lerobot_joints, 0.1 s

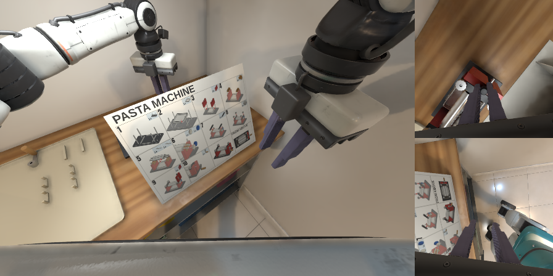R joints 126 42 -98 128 -59 87 155, 301 -139 230, 0 0 -100, -95 -32 0, 37. L joints 94 18 -91 54 93 -92 25, 607 154 131, 1 -1 -100, -19 -98 1, 15. Torso joints 388. Base. Camera 144 -1 489, 61 -1 -80, -2 -100 0
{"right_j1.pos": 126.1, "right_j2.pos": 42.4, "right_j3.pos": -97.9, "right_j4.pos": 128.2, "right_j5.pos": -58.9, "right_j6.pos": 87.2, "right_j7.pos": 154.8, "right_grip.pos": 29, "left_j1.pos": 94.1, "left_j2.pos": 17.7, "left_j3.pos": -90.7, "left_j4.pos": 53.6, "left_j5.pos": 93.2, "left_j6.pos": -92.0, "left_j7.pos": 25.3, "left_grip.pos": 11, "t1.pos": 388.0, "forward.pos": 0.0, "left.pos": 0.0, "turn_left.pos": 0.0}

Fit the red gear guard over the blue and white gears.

{"right_j1.pos": 126.1, "right_j2.pos": 42.4, "right_j3.pos": -97.9, "right_j4.pos": 128.2, "right_j5.pos": -58.9, "right_j6.pos": 87.2, "right_j7.pos": 154.8, "right_grip.pos": 29, "left_j1.pos": 93.6, "left_j2.pos": 17.9, "left_j3.pos": -90.7, "left_j4.pos": 53.9, "left_j5.pos": 92.9, "left_j6.pos": -91.5, "left_j7.pos": 25.4, "left_grip.pos": 0, "t1.pos": 388.0, "forward.pos": 0.0, "left.pos": 0.0, "turn_left.pos": 0.0}
